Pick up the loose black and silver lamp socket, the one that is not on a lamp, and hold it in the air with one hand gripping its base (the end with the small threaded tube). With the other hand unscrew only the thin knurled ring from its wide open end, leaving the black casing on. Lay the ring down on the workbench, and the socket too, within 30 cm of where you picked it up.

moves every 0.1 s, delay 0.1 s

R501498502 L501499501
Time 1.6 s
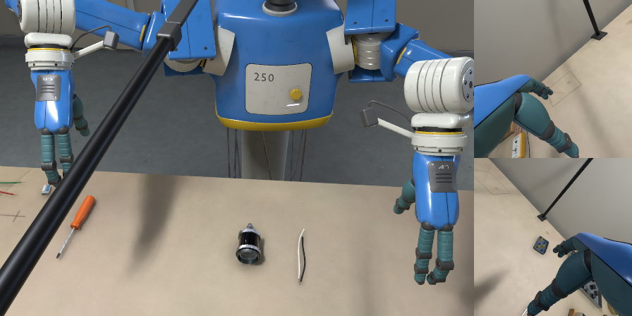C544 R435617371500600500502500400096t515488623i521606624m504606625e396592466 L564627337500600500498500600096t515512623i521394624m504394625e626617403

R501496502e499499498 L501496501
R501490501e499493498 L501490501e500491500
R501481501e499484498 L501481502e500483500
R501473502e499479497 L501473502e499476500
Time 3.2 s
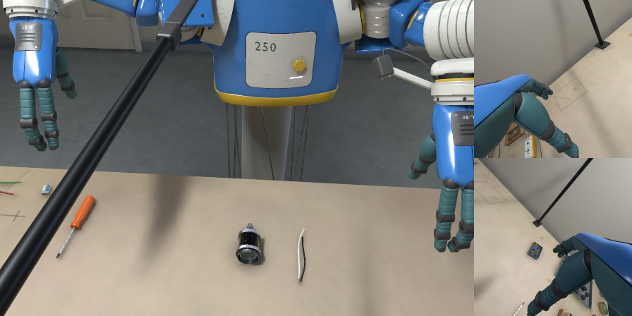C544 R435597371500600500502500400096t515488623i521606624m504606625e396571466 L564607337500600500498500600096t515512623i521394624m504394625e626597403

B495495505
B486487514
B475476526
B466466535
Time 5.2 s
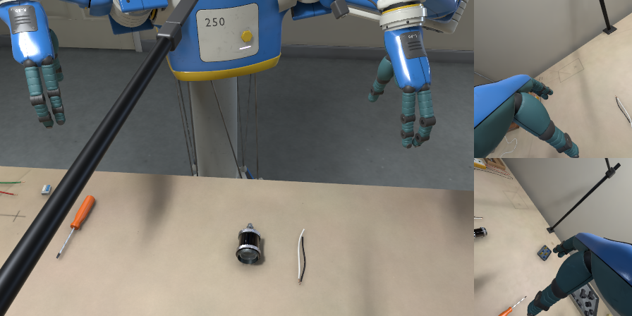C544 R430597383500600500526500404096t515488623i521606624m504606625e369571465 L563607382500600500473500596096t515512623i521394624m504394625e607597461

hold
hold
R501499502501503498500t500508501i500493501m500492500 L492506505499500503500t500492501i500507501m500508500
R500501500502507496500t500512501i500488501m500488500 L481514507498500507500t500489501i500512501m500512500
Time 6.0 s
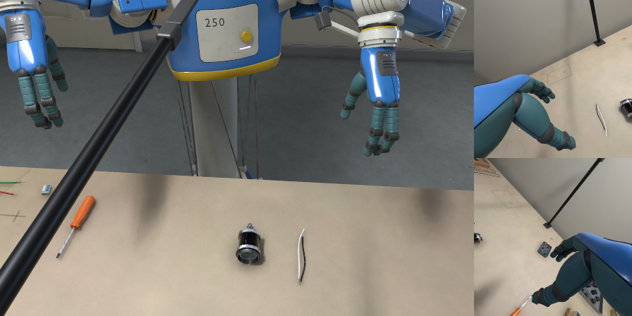C544 R430599382509599504511503401071t515504625i521589626m504590625e368573464 L550618385481598495473500596080t515501624i521407626m504406625e608606463

R501505497506515492500t500510500i500495500m500497500 L461538511492499527500t500496500i500502500m500502500
R501505497507515492500t501521498i500486499m500492499 L462538509491496527500t500487500i500509500m500506500
R501505497507515493500t500501500i500500499m500498500 L466534508491489524500t500505499i500497499m499500500
R500506498508515493500t500491500m500501500 L471530508491483522500m500499500
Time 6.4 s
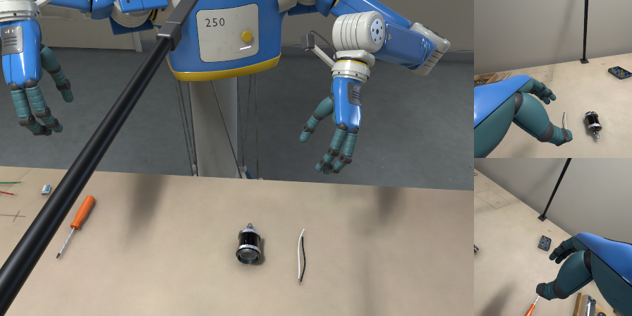C544 R431601380522597510492512401048t516519624i521580626m504585625e368577459 L534632388449584483470500595063t515490625i521414626m504410625e608626469

R500506497508515493500i500507500 L474528508491479520500
R500506497508514493500 L476527507490478519500
R501505497509514494500 L477526506489477516500
R501505497509514494500 L478526505489475513500
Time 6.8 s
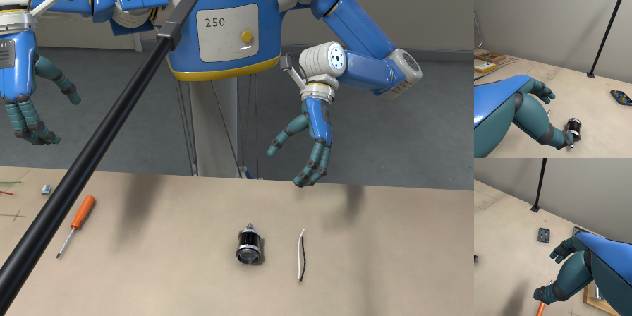C544 R431604379532594514476523406065t515507625i521587625m504587625e369582454 L524642389437567461448500585074t515497624i521409625m504408625e601647476

R501505497510513494500 L477526503492473508500e449544502
R501506497510513494500 L476526502496470503500e443533491
R501506497511513494500 L477526500499468501500e439524484
R501506497511513495500 L479525498500468500500
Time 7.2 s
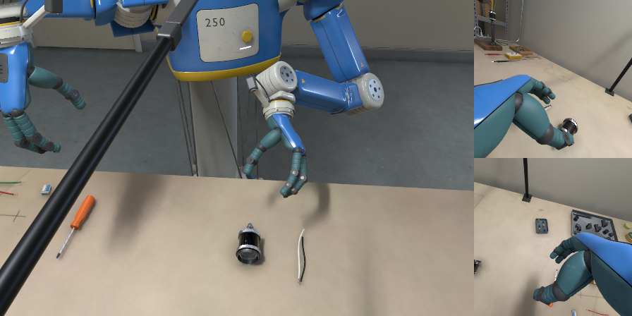C544 R432607377545587520460540417066t515507625i521587625m504587625e370586449 L515653389452554431418500557074t515498624i521409625m504408625e583664477

R501506497512513495500 L483524496500469499500
R501506497511512495500 L487521496500470499500
R502504498509510496500 L492518496499477499500
R502502499507507498500 L495514496499485500500e473498492
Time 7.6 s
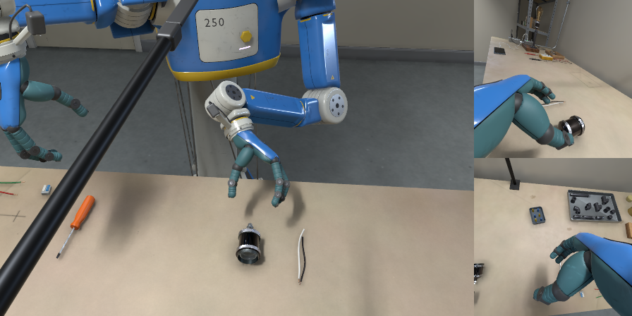C544 R432609375555580525451555432066t515507625i521587625m504587625e373589444 L509663387484554417402500519074t515498624i521409625m504408625e559670472

R502500501504504499500 L499508497500492500500
L501502499
hold
hold
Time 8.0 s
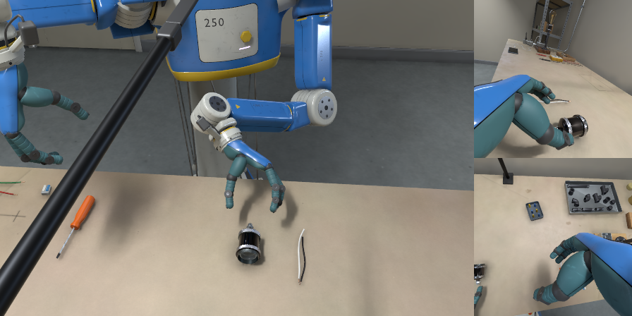C544 R433610375557578526448559438066t515507625i521587625m504587625e374590442 L508666385493554416400500509074t515498624i521409625m504408625e552670470

hold
hold
R501498501
R501497502 L501498501
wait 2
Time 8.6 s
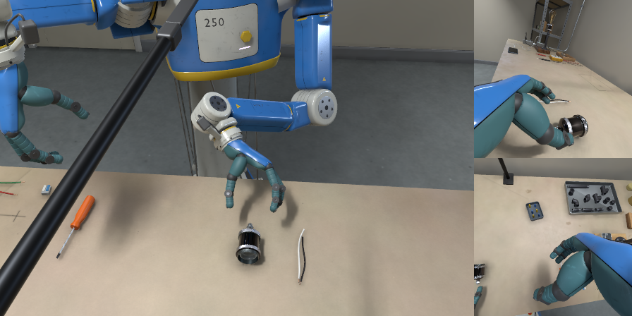C544 R433610375557578526448559438066t515507625i521587625m504587625e374590442 L508666385492554416400500509074t515498624i521409625m504408625e552670470

R501498502 L501498502
hold
hold
L500506497t500495500i500505500m500505500
L500514492500499500500
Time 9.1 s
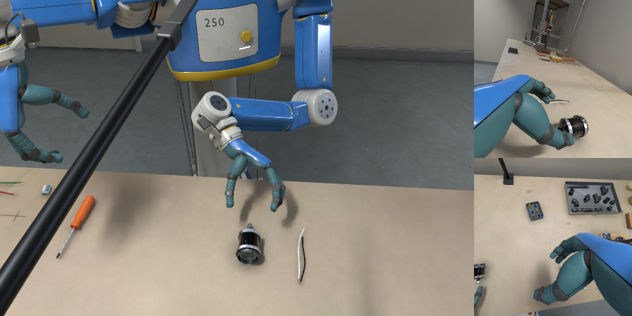C544 R433610375557578526448559438066t515507625i521587625m504587625e374590442 L508666386492554416400500509074t515498624i521409625m504408625e552670470

L499522486i500502500m500501500
L499524483500499500500t500487500i500508500m500504500
L499522483t500499500i500501500m500501500
L500517487
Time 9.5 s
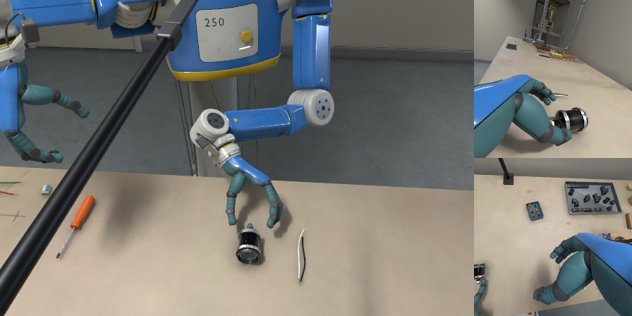C544 R433610375557578526448559438066t515507625i521587625m504587625e374590442 L508675380494554416400500508058t515488624i521416625m504413625e550670471

L500510491e497497495
L500506495t500503500e499497495
hold
hold
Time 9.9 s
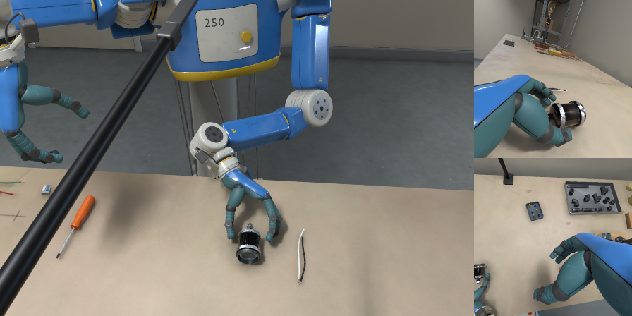C544 R433610375557578526448559438066t515507625i521587625m504587625e374590442 L507680376494554416400500508064t515492624i521414625m504413625e548669469

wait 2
L501499501
Lt500494500i500505500m500505500
hold
Li500505500m500505500
Lt500496500i500505500m500505500
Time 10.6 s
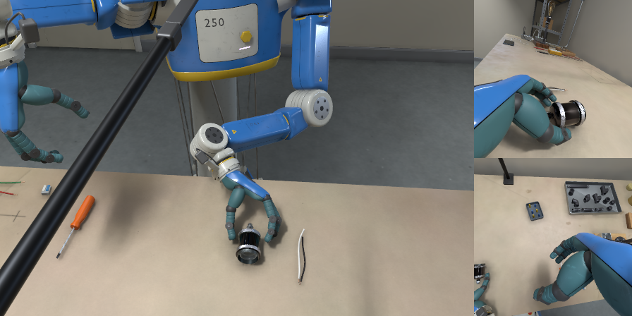C544 R433610375557578526448559438066t515507625i521587625m504587625e374590442 L507680376493554416400500508056t515489624i521418625m504417625e548669469

Lt500496500i500505500m500505500
Lt500496500i500505500m500505500
Lt500496500i500505500m500505500
Lt500496500i500505500m500505500
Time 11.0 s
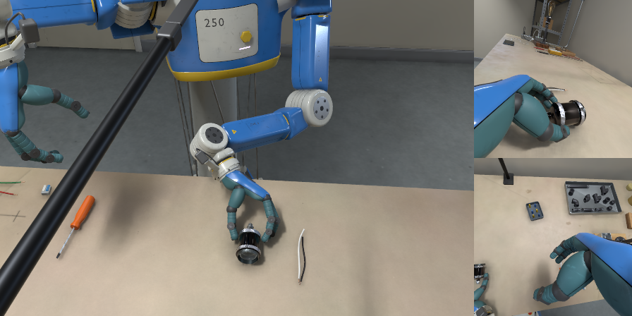C544 R433610375557578526448559438066t515507625i521587625m504587625e374590442 L507680376493554416400500508046t515484624i521423625m504423625e548669469

Lt500501500i500499500m500505500
Lt500499500i500501500m500501500
Lt501488499i500507499m500503499
Lt501477495i500515497m500506498
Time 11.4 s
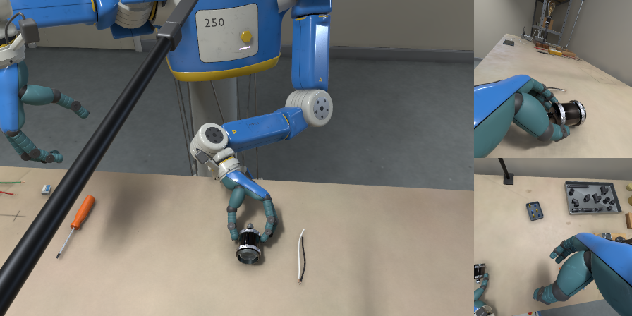C544 R433610375557578526448559438066t515507625i521587625m504587625e374590442 L508680376493554416400500508044t515485624i521425625m504427626e548669469

Lt502470492i499518495m500509497
hold
R507499503501501499500 L501492502t502472492i499519495m501512497
R517500504503503498500 L501482502t501479495i499514497m501510498
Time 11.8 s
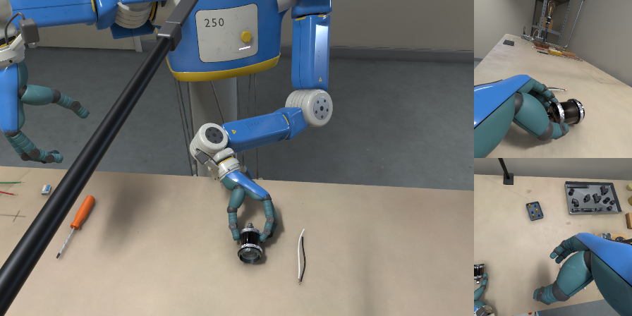C544 R433610375557578526448559438066t515507625i521587625m504587625e374590442 L507680376493554416400500508039t516480624i521427625m504427625e548669469

R531501505507506498500 L503470502499506501500t501480496m501509498
R543503506510508497500 L505462503499515501500i499513498
R551504507512510496500e523503472 L509458504499522500500t501476494i499515497m501509497e539495500
R554504508513510496500e524501474 L511459506499525501500t501473493i499516496m501510497e544493502
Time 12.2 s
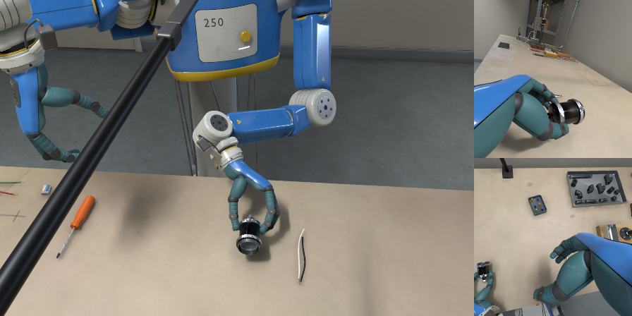C544 R443610376562574528446565446066t515507625i521587625m504587625e378593435 L508670376486554417401500516039t516482624i521428625m504427625e553668469

R554503509515511496500e525498475 L511460508498526502500t502470492i499518495m501511497e546492505
R552504510516511495500e527500475 L511462509497526503500e545491509
R550505509517511495500e528503477 L511463510497525504500e545488510
R550506509519511495500 L512464510497525504500e546485511
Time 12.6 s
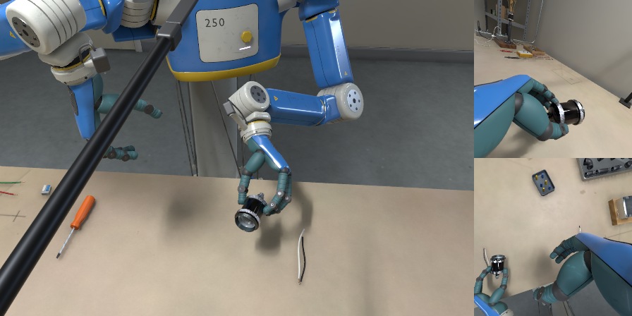C544 R461612379569565532444575465066t515507625i521587625m504587625e388593425 L510657378461552424411498545038t515481624i522428625m504427625e570666471

R551506509521511495500 L514465512498526504500e547482512
R550506510523511495500 L515466512498526504500e548478513
R547506510524511495500 L517466514498526505500e548472514
R542506510524510495500 L517466516499525505500
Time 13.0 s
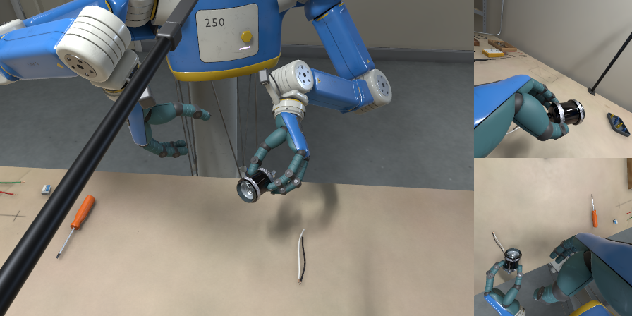C544 R484615382579549537447585499066t515507625i521587625m504587625e400597416 L514642383432547444435496576038t515481624i522429625m504427625e588659475

R537505510525509495500 L519465520499521506500
R531505510525508496500 L521464524500514506500
R523505509523506496500 L520467524500507505500
R515503507517504497500 L516474520
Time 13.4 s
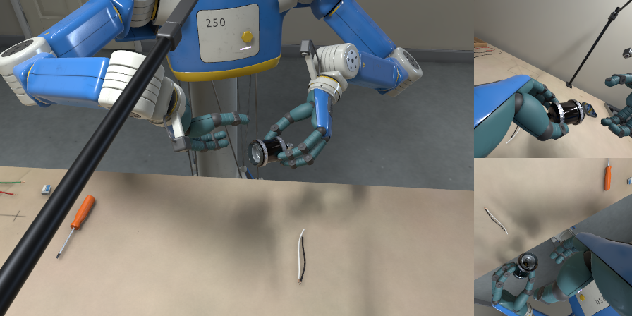C544 R500617385586531540455582535066t515507625i521587625m504587625e410603411 L521629391416541465459493591038t515481624i522429625m504427625e605647482

R508501505511503498500 L509485514500500502500
R502500503505501499500 L504493507
hold
R499498501
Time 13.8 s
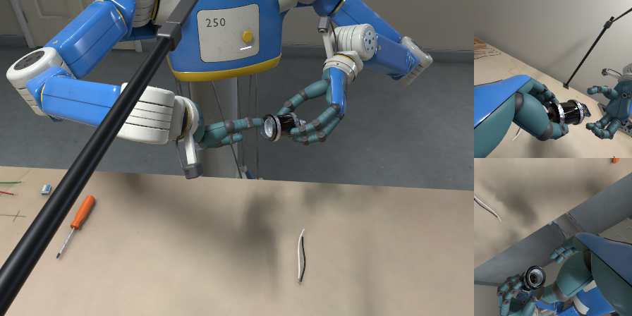C544 R504618387589521541459576551066t515507625i521587625m504587625e413607410 L526622397414538466460492591038t515481624i522429625m504427625e610644486

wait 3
L499498502
hold
Lt504471492
L499498501
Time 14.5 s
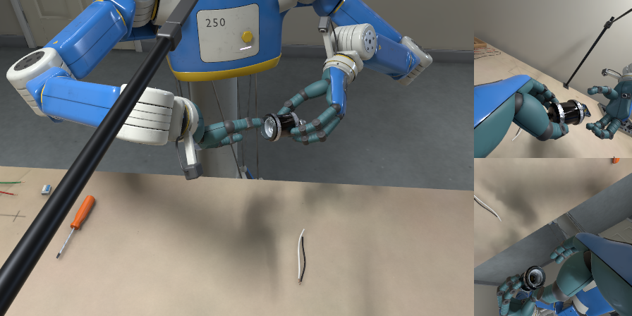C544 R504618387589521541459576550066t515507625i521587625m504587625e414607410 L526622396414538466460492591038t515481624i522429625m504427625e610644486

hold
R499499502
Rt500504500i500496500m500496500
R504500503t500507500m500498500 L499498501500501500500
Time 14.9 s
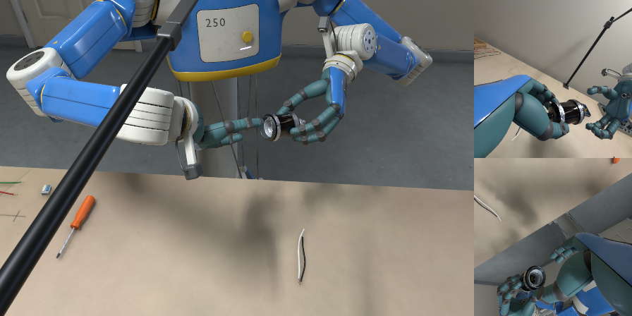C544 R504618387589521541459576550066t515507625i521587625m504587625e413607410 L526622396414538466460492591038t516481624i522429625m504427625e610644486

R509501505t500503500m500497500 L499498501500502500500
R515503508500501500500t500509500i500494500m500496500 L499498500500503499500e504493499
R518503510t500499500i500499500m500499500 L499498499500503499500
R517503509i500501500 L499498500499503499500
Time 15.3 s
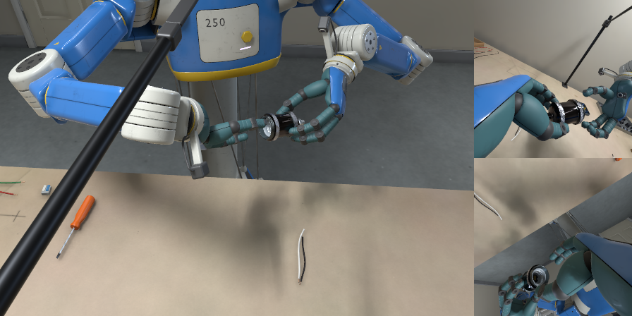C544 R507619388589521541459576550056t515512625i521582625m504583625e415608409 L525622396413539468463492592038t516481624i522429625m504427625e610643485

R513502508m500501500 L499499500
R509501506 L500499501500502500500
R506500504 L499498501500501500500
hold
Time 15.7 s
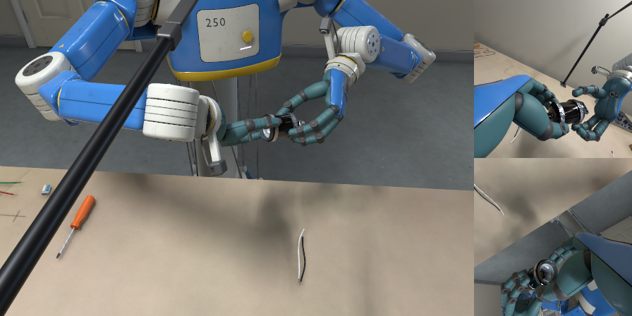C544 R513620391589521540459576551058t515511625i521583625m504583625e417609409 L525622396413539471465492594038t516481624i522429625m504427625e611641485

hold
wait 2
Lt501471492
R499498502498500499500t500505500i500495500m500495500 L500498501501500501500
R499498502495499497500 L500498501503501502500
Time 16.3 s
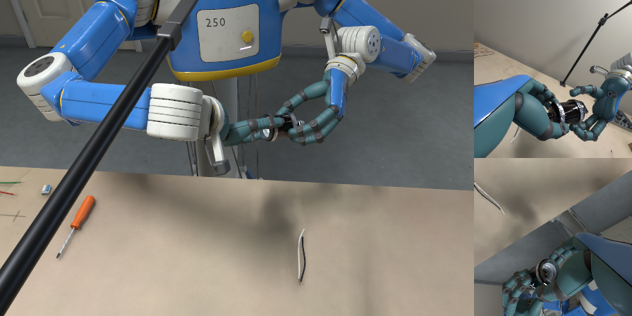C544 R514620391589521540459576551058t515510625i521583625m504583625e418609408 L525622396413540471466493594038t516481624i522429625m504427625e611641485

R500499502483496492500i500495500m500495500 L500499501507502503500
R500499501465492484500t500504500i500495500m500495500 L500499500512503505500
R499498501451489478500t500504500i500495500m500495500 L500499499517504508500
R498498501446487475500t500499500i500499500m500499500 L500499499522505510500
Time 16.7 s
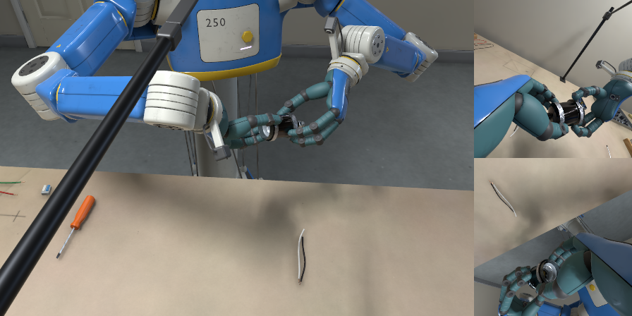C544 R514620391589521540466589530047t515515625i521578626m504577625e414609410 L525622396411538477468483593038t515481624i522429625m504427625e611639484

R498498502446487475500t500510498i500494499m500498499 L500500499525506511500
R499499501445487474500t501522495i500487497m500494498e462519523 L500500498527506512500
R499499501445487474500t501530493i499482496m500491498 L501501498528506513500
R499498501445487474500t501527494i499482496m500491498 L501501498528506513500
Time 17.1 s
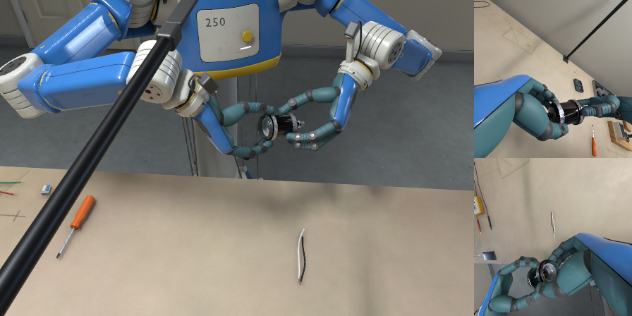C544 R514620391589521540499590456044t516517624i521576625m504576625e399615417 L525622396405529495480450584038t515481624i522429625m504427625e610636478

R499498501447488475500i499481496m500489498 L500501499527506513500
R499499501448488475500t502524494i499483496m501490497 L500501500526506512500
R499500501452489477500t501520495i499486497m501492498 L500501500524506511500t504471492i498518495
R500500501458490479500t501518497i500488498m501493499 L500501500521505510500
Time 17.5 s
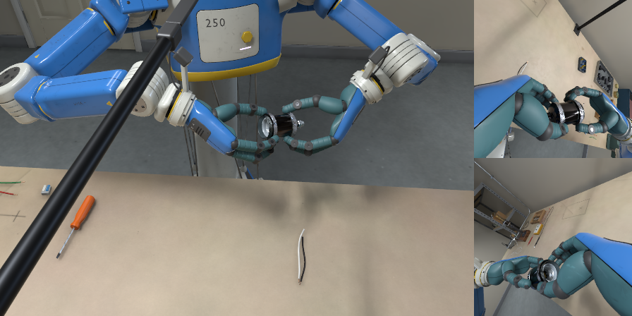C544 R513620391589521541533532411043t515518624i521575625m504576625e390628427 L525622395401511511497420560038t515481624i522429625m504427625e607635472

R500500500462491481500t501517497i500489498m500494499e522561521 L501501500519505509500
R500500500464492482500t501516497e541574525 L501501500518504509500
R500500500464492482500t501515497i499490498 L501501500518504508500
R500499501464492483500t501515498 L500501501518504508500
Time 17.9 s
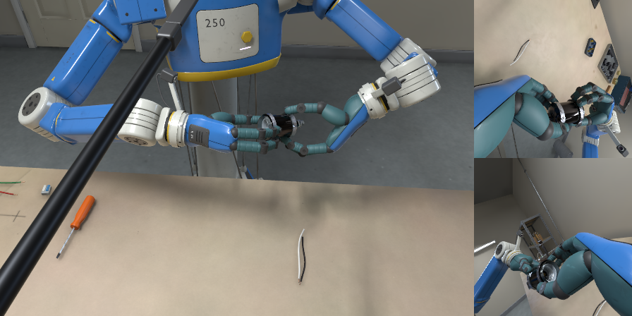C544 R513620391589521540545473415044t515517624i522575625m504576625e397650436 L525623395402495518512407536038t517481624i521428625m504427625e603635468

R500499501461491482500 L500501502519505509500
R500499501456490480500t501517497i499489498 L500501502522505510500
R500499501451489478500 L500501501524506511500t500471492
R501499501447488476500 L499502501526506512500
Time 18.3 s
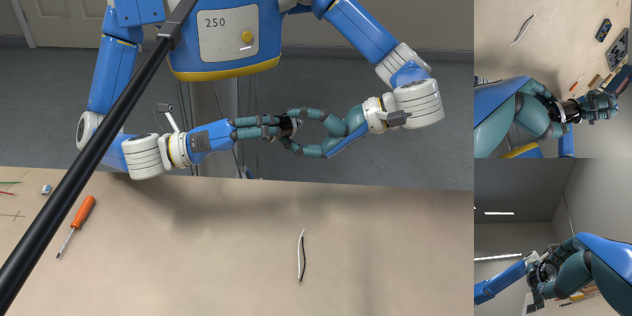C544 R513620391589520540541425448044t515517624i521575625m504575625e420668442 L525623395405478521524403509038t518481624i521428625m504428625e599637464

R500499501445488475500 L499502502525506513500
R500498502444487475500 L499501503524505512500
R500498502444487475500 L499501503521505510500
R500498502445487475500e525457461 L499500503516504507500
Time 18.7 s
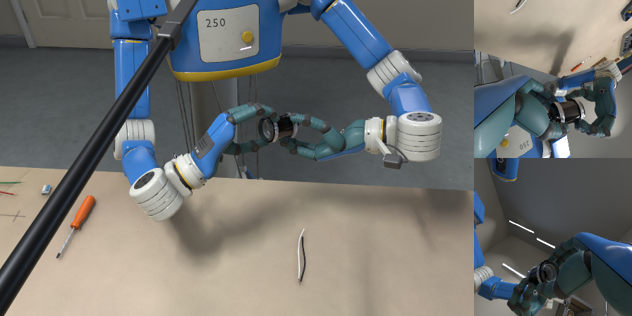C544 R513620391589520540514403518044t515517624i521575625m504575625e440664434 L525623395412456516539412474038t516481624i521428625m504427626e593640461

R499498502447488476500e513456464 L498500503511503505500
R499498501455490480500e501459469 L498499502506502503500
R498498501468493486500e494469477
R498498501483496493500
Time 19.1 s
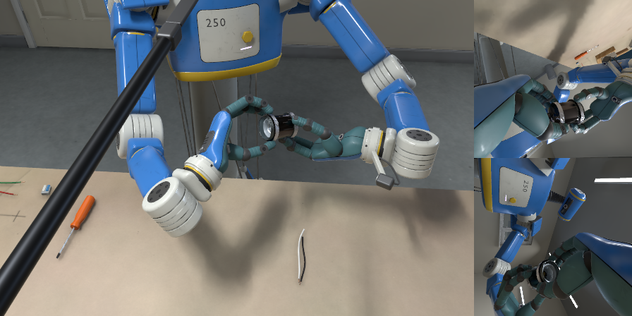C544 R514620391589520540479439576044t516517624i521575625m504575625e446649420 L525623395416447511544421457038t515481624i521429625m504427626e591642461

L499499502500500499500
R500498502498500500500
hold
Rt500517497
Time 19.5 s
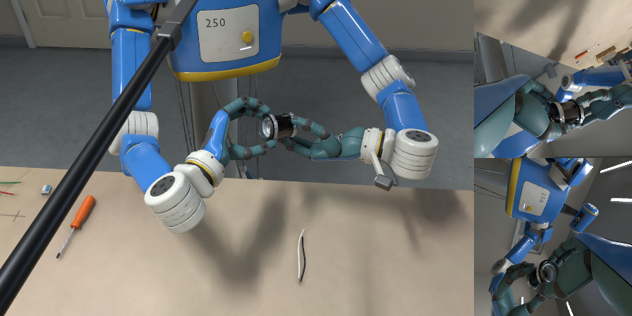C544 R513620391589520540473452584044t516517624i521575625m504575625e445645417 L525623395416447511544421457038t516481624i521429625m504427626e591642460

R499498501t500508499i500495499m500497499
R499498501501500500500t500499500i500501500m500501500
R499498501504501501500t500498500i500502500m500503500 L499498501499500499500
R499498501507502503500t500496500i500504500m500504500 L500498501496499498500
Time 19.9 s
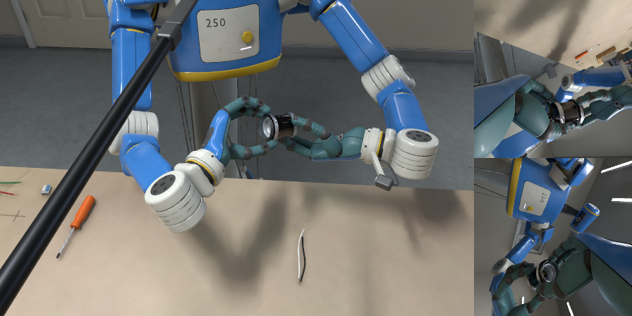C544 R513620391589521540473453584045t516516624i521576625m504576625e445645417 L525623395416447511544421457038t515481624i521429625m504427626e591642460

R499498502520505510500t499494500i500507500m500507500 L500497501492498496500
R499499502538509518500e484526517 L500497501487497494500
R499500502552512524500t499498500i500503500 L500496501482496492500
R499499501558513526500 L500495501478495490500
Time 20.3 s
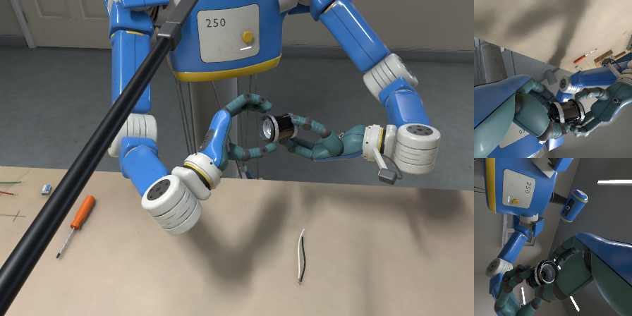C544 R514620391589521540486429569058t515510625i521583625m503582625e442650421 L525624395413452514541416466038t515481624i521428625m504427626e592641461

R499498501559514526500t500501500e460534535 L500494501474494488500
R499498502558514526500 L501494501473494488500
R499499502558514526500 L501494501472494487500
R499499502559514527500e431490516 L500495502472493487500
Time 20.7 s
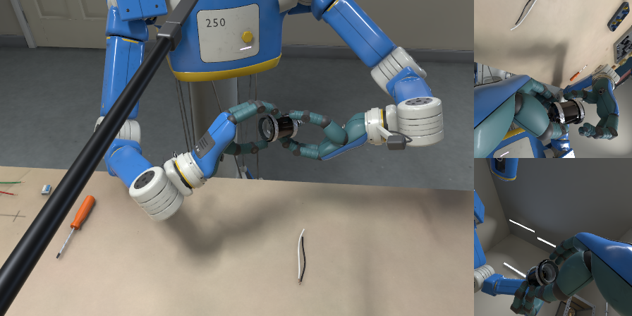C544 R514620391589522540524403499058t515510625i521583625m504583625e427663434 L525623395406471520529404498038t515481624i521428625m504427626e597637463

R499499501555513525500m501500500 L500495502474493488500
R499499502549512523500e425437486 L500496502477494490500
R500499502545511521500 L500495502479495490500
R500499501539510518500 L500496502482496492500
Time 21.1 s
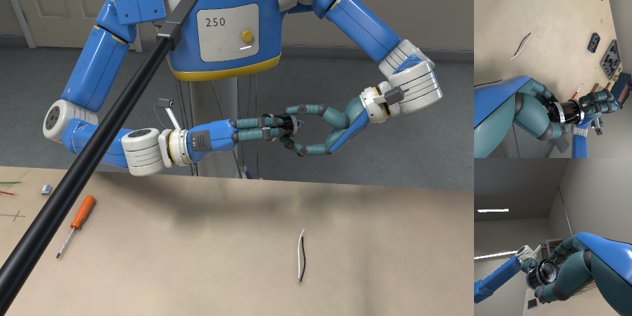C544 R514620391589521541545444431058t515510625i521583625m504583625e400652436 L525623395402494518512407535038t515481624i521428625m504427626e603636468

R500498500535509516500 L501496502483496493500
R500498501532508515500 L501497502485497493500
R499498501531508515500e497407489 L501497502485497493500e503498503
R498499501532508515500e505424494 L500497503485497493500e507497508
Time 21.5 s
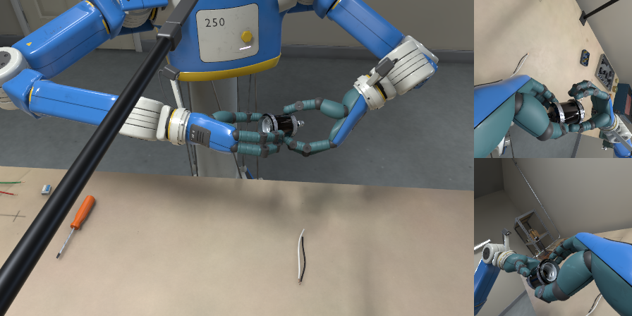C544 R514620391589521541543494410058t515510625i521583625m504583625e385613427 L525622395401508513500417556038t515481624i521428625m504427626e606635471

R499499500533508515500e510444496 L500497503484496494500
R500498500534508516500e511462496 L500497503484496493500
R500499500541510520500 L500497503481495491500
R500499501550512524500 L499496503476494489500
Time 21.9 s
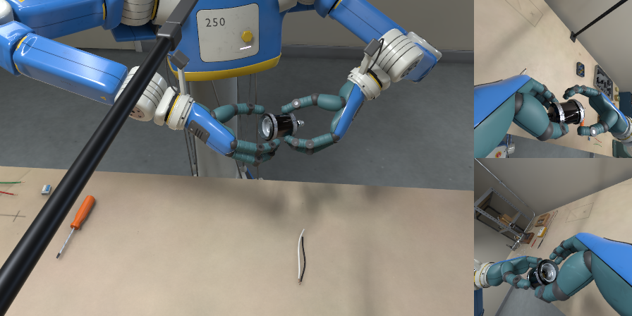C544 R513620391589520541530541414058t515510625i521583625m504583625e387588426 L525622395402520505490431572038t515481624i521428625m504427626e609635475

R501498502556513526500 L499496504473494488500
R501498502557513527500 L499497504473494488500
R501499502558513528500e541489477 L500497504475494489500
R500499502557513527500 L499497504477495490500
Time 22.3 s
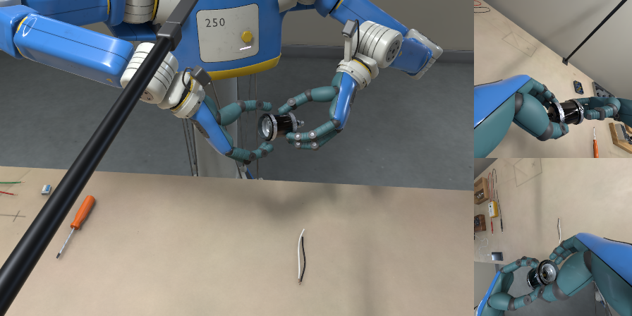C544 R513620391590520540501588453058t515510625i521583625m504583625e397581420 L525622396406532491477458588038t515481624i521429625m504427626e611636481

R500499502558513527500e544507477 L499498503482496492500
R500499502557513526500e543525476 L499498503487497494500
R500499502549510523500 L499498502492498497500
R499500501537507517500
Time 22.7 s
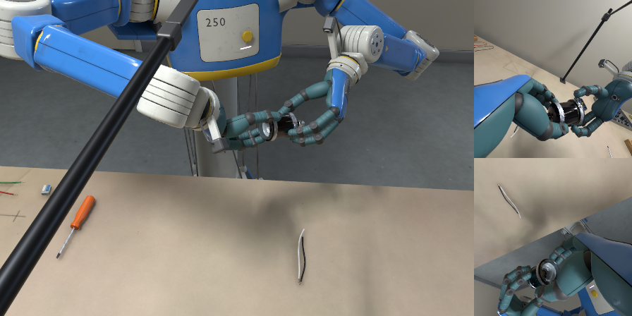C544 R513620391590521539463584540058t515510625i521583625m504583625e413583412 L525622396412539473467489594038t515481624i521429625m504427626e612639485

R499499502521504510500 L499499501
R499499502509502504500
hold
hold
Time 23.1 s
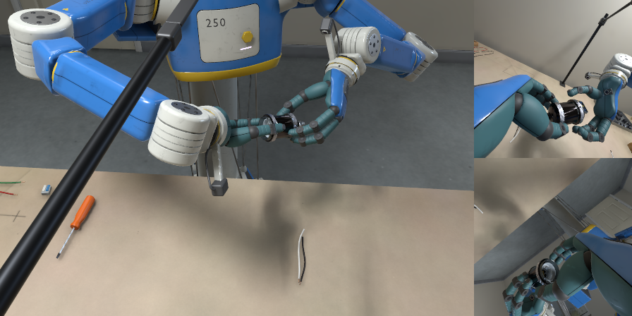C544 R513620391589521540455557569058t515510625i521583625m504583625e420587408 L525622396412539471466492594038t515481624i521429625m504427626e611640485

hold
hold
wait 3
R499499501496499498500t500505500i500495500m500495500 L500498501502500500500t501471492m502512496
R499499501490498495500 L500498501505501502500
